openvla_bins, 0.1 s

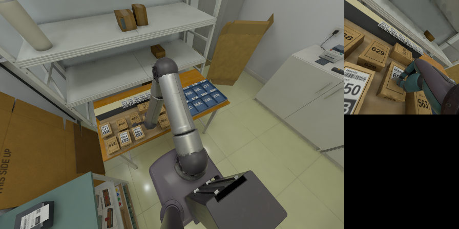R -186 49 927, -5 44 90, -26 -87 42, 0, tips 15 40 125, 17 51 126, 6 44 69, -10 41 61, -22 40 55. Base. Camera 1619, 0 -56 -83

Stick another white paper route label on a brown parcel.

127 127 128 124 122 115 0 128 128 128 128 128 128 128 128 128 128 128 128 128 128 128 128 128 128
